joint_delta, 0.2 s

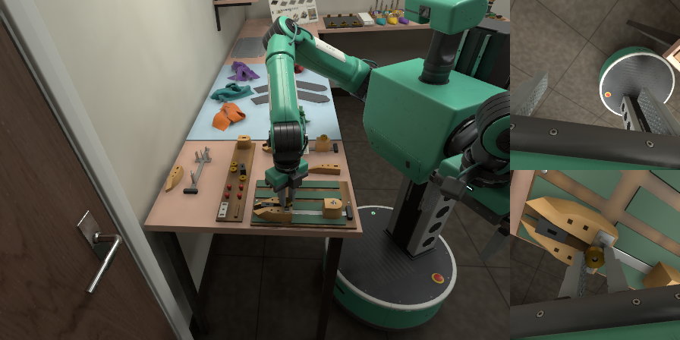R joints 124 4 -121 89 -53 68 146, 556 54 888, -1 0 -100, -98 -20 1, 22. L joints 149 73 -114 117 120 -112 46, 398 399 1058, 0 0 -100, 0 -100 0, 110. Torso joints 454. Base. Camera 828 599 1492, -25 -74 -63, -93 37 -7

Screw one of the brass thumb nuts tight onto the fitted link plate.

R507495489501512491564478 L500499500499500500500500 B500500500
